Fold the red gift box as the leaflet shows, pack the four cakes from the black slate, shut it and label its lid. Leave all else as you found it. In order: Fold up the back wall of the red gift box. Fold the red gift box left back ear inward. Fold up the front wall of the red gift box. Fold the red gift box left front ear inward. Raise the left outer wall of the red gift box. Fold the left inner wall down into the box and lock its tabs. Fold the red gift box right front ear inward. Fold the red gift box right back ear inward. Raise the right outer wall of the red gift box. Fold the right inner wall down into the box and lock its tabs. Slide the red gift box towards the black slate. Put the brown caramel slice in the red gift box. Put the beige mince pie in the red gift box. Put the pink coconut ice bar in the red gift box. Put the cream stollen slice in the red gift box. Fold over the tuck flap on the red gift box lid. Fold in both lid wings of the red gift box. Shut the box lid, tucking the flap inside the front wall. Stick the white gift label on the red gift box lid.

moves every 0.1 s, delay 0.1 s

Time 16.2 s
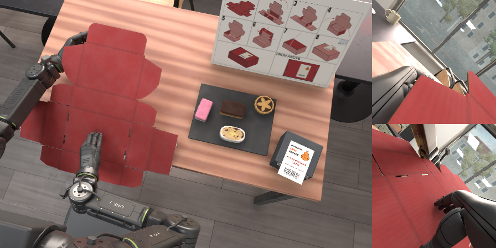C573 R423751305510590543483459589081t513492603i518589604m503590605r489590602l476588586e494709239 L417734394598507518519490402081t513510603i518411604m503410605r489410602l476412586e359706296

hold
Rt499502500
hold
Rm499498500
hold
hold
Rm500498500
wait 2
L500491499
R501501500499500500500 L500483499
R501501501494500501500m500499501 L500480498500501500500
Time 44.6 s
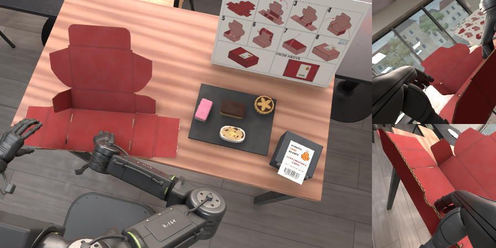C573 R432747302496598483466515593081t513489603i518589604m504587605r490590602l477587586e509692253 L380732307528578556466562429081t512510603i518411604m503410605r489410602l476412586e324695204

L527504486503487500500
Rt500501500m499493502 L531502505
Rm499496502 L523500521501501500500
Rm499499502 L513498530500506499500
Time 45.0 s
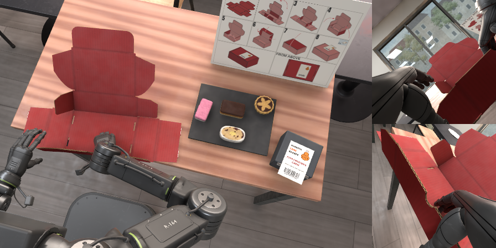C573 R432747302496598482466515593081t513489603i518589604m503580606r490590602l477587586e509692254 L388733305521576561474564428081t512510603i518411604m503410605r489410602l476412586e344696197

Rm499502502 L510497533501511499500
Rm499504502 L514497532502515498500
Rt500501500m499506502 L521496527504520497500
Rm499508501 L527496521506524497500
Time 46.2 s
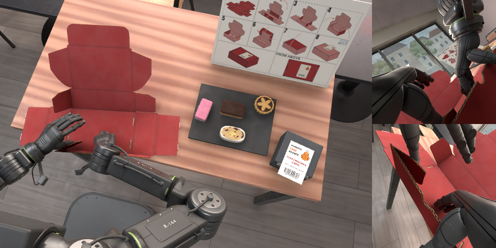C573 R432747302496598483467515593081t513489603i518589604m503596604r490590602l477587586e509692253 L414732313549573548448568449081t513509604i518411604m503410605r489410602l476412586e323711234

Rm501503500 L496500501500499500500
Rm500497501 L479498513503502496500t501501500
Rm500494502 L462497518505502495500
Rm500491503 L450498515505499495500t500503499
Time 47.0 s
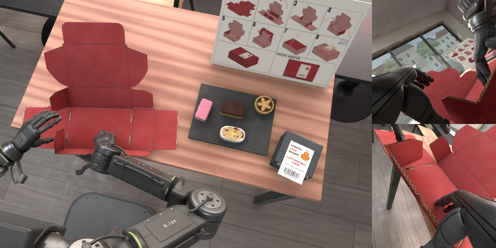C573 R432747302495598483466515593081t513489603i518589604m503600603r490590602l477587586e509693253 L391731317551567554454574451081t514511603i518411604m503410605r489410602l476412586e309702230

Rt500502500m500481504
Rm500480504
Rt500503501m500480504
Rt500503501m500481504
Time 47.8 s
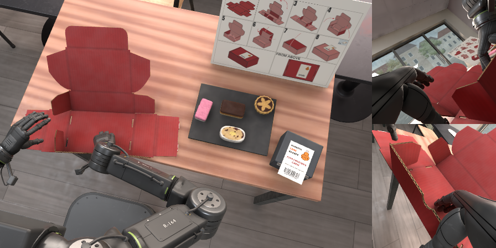C573 R432747302496598482466515593080t513493603i518589604m504582605r490590602l477587586e509692254 L387731316551567554454574451081t513511603i518411604m503410605r489410602l476412586e307700228

Rm499496502
Rm498497502
Rm498499502
Rm498500502
Rt500499499m498502502
Rm498503502
Rm498505502
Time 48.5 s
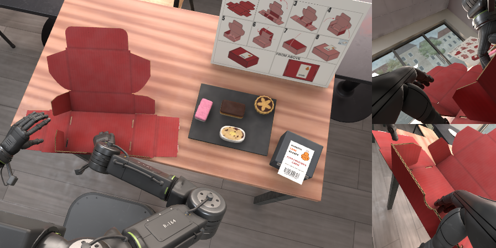C573 R432747302496598482466515593079t513494604i518589604m504582606r490590602l477587586e509692254 L387731316551567554455574451081t513511603i518411604m503410605r489410602l476412586e307700228

Rm498506501
Rt500499500m498508501
Rt500497500m498509500
Rt500496500m498510500
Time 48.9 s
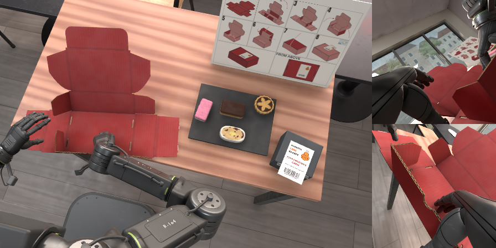C573 R432747302496598483466515593081t513493603i518589604m503583606r490590602l477587586e509692253 L387731316551567554454575451081t513511603i518411604m503410605r489410602l476412586e307700228

Rm498511500
Rm498511499
Rm499510499
hold
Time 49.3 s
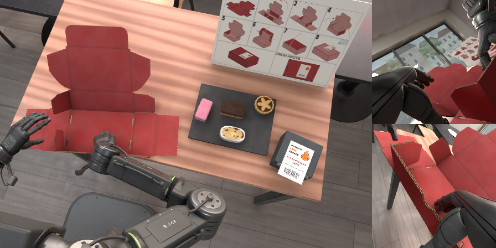C573 R432747302496598483466515593081t513489603i518589604m503590605r490590602l477587586e509692253 L387731316551567554454575451081t513511603i518411604m503410605r489410602l476412586e307700228

hold
hold
Rm500501501
Rm500499502
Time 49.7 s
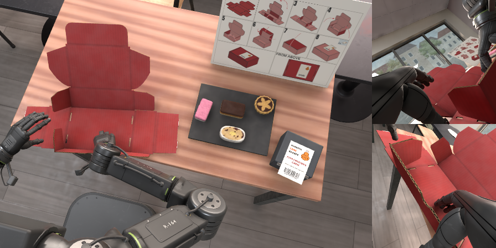C573 R432747302496598483466515593081t513489603i518589604m503595604r490590602l477587586e509692253 L387731316551567554454574451081t513511603i518411604m503410605r489410602l476412586e307700228

Rm500498502 L508499507498503504500
Rm500497502 L522495517494511512500
Rm500496502 L532493525489518520500
Rm500495502 L534497528486523526500
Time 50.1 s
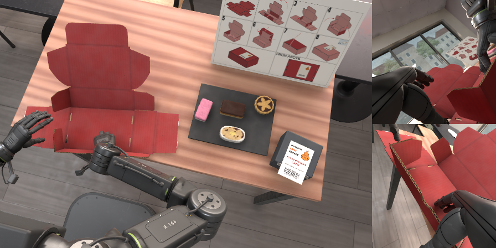C573 R432747302496598483466514593081t513489603i518589604m503595604r490590602l477587586e509693253 L392731319550572549446570452081t513511603i518411604m503410605r489410602l476412586e303700243

Rm500494502 L529502526485524530500e484464631
Rm500494503 L526506522485525532500e504464617
Rm500494503 L528506516485526532500
Rm500493503 L534505510484527531500
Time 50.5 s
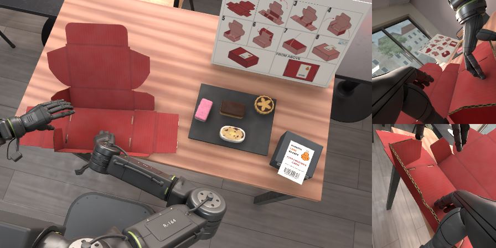C573 R432747302496598483466514593081t513489603i518589604m503593604r490590602l477587586e509692253 L402732327533591524417540461081t513511603i518411604m503410605r489410602l476412586e302690283

L541505506485525529500
Rm501492503 L549508505487522524500
Rm501491503 L545517504491517518500
Rt499501500 L531530502
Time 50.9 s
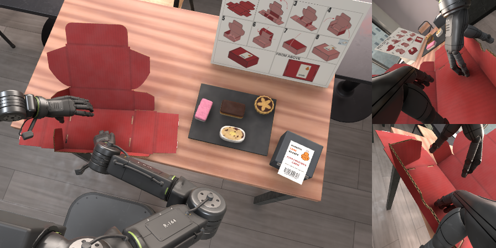C573 R432747303496598483466514593081t513489603i518589604m503593605r490590602l477587586e509692253 L415735329506600503402507482081t513511603i518411604m503410605r489410602l476412586e321689304

Rm500491502 L516537500
Rm500490502 L505537499499501501500
R500506496t500501500 L501530499
R501504496t500501500m500489503 L500522500
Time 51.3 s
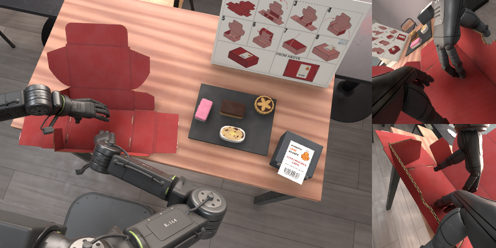C573 R432747303496598483466514593081t512490603i518589604m504592605r490590602l477587586e509693253 L421747329500600500401500488081t513511603i518411604m503410605r489410602l476412586e328693305

R501502496t500502500 L500514499
R500499497497501500500m499489503 L499509498500501500500
R498499498497502500500 L499508496500503501500
R497499499498504500500t500498500 L499507494500505502500
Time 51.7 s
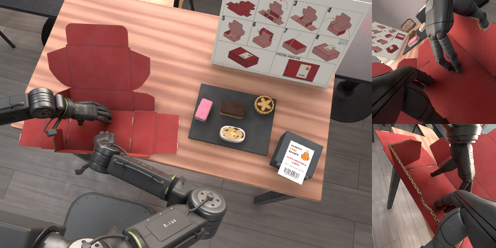C573 R432747302496598482467516593081t512492603i518589604m503587607r490590602l477587586e509692254 L421750329502600501401502489081t512511603i518411604m503410604r489410602l476412586e328693304

R496500499500504500500m500496500 L499507493500507502500
R495501499501505500500m500499499 L499507491499507503500
R495502500501504500500m500502499 L498507491499507503500
R496503500500504500500m500507498 L498507492499506503500m503501502
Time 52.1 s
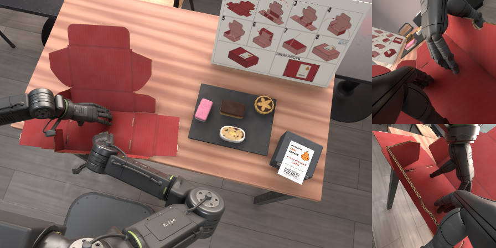C573 R431747302495598482471516594081t512489603i518589604m503581607r490590602l477587586e507694254 L421750327502600501400502496081t512510603i518411604m501409604r489410602l476412586e328693304

R497505501m500507499 L498507493499505502500t501500500
R498507500499501500500m500506499 Lt501501500
R499507500m501506499 Lm504503503
R500507500498500500500t501501500m501508499 Lm505504503
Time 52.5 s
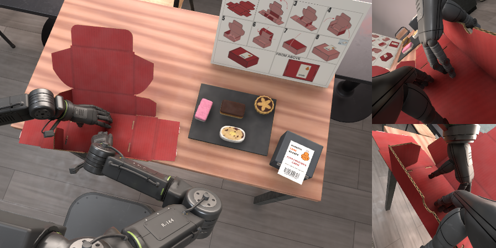C573 R430747302494598482474516595081t513489603i518589604m503584605r490590602l477587586e506695254 L421750326502600501400502500081t511510603i518411604m500408604r489410602l476412586e328693304

Rt501502500m501509500
Rm501510500 Lt503501500m505505502
Rt500502500m501511500 Lm505506502
Rt500502501m501513500 Lm504507502
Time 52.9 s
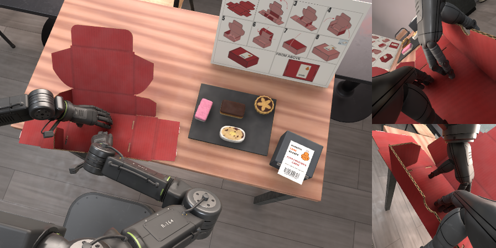C573 R430747302494598482474515595081t514491603i518589604m503584605r490590602l477587586e506695254 L421750326503600501400503501081t511510603i518411604m504407605r489410602l476412586e328693304

Rt500503501m501514500 Lt504501500m504508502
Rt500503501m501515499 Lm503508502
Rm501516499 Lt505501500m502508502
Rt499501500m501517498 L498507499m501508502
Rm501518498 Lm501509502
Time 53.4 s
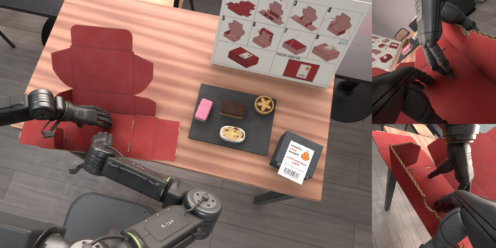C573 R430747302494598483474515595081t514494604i518589604m504585606r490590602l477587586e506695254 L421750325503600501400503501081t512512603i518411604m505408605r489410602l476412586e328693304

Rm501518497 Lt504499500m500508502
Rt499498500m500518497 Lm500508502
Rt500496500m500518496
Lt501498501m501507502
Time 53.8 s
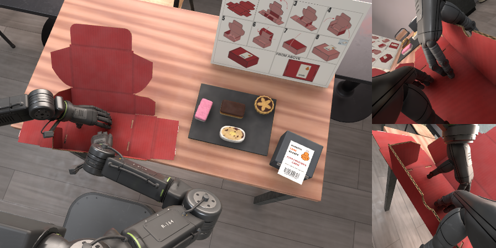C573 R430747302494598483474515595081t513493604i518589604m505590605r490590602l477587586e506695253 L421750325503600501400503501081t515512603i518411604m504411605r489410602l476412586e328693304

Rm499515497 Lt501498501
Rt500499500m499513497 Lt500498501
Lt500497501
Rm498510498
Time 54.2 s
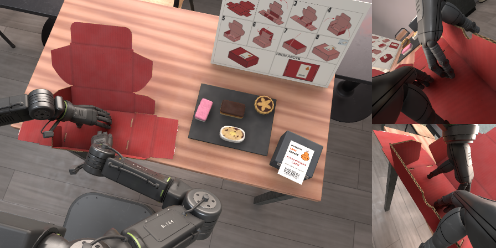C573 R430747302494598483474515595081t513490603i518589604m505594605r490590602l477587586e506695253 L421750326503600501400503501081t514512603i518411604m503411605r489410602l476412586e328693304

Rm498509498
Rm498508498 Lm502505502
Rm498507499
Rm498506499
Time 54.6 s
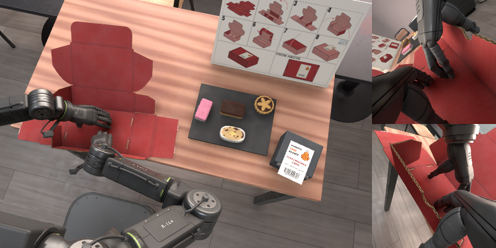C573 R430747302494598483474515595081t513489603i518589604m504594604r490590602l477587586e506695253 L421750326503600501400503501081t513511603i518411604m503411605r489410602l476412586e328693304

Rm498505500 L499504500t502497501m502505503
Rm497504500 L499500501
Rm497503500 L499498505499498503500
Rm497503500 L498499511499495503500m502504501
Rm497501500 L498503513499495502500t499501500
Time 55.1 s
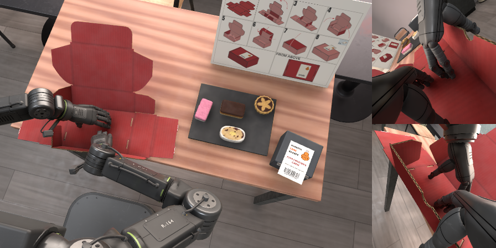C573 R430747302494598483474514595081t513489603i518589604m504595604r490590602l477587586e506695253 L421749326502600501400502500081t514509604i518411604m504411607r489410602l476412586e328692305

Rm498498501 L498508509t499502499
R501503498m498494503 L498510504500498501500
R501498498m499491504e501496505 L498510502t499501500m499503501
R501497501m499488504 Lm498503501
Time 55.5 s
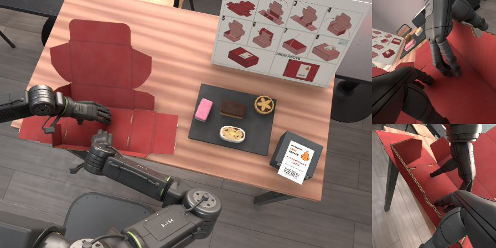C573 R430747302494598483474515595081t513489603i518589604m502601603r490590602l477587586e506695254 L421750329502600500400502496081t513511603i518411604m507412605r489410602l476412586e328692305

R502498506499498500500m500486503 L499509501m497503501
R503500511500496500500m501489502 Lm496503501
R503501514501495500500m501493501 Lm496503502
R503503512500496500500m501500500 L498508500m496502502
